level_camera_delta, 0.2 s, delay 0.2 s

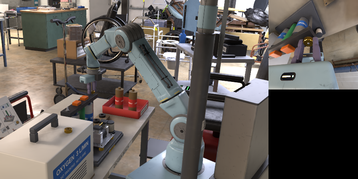R -187 493 1411, 0 100 -1, 57 1 82, 25. Base. Camera 735, 1 32 95, 100 -4 0

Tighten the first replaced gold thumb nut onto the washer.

R500500500500499500515
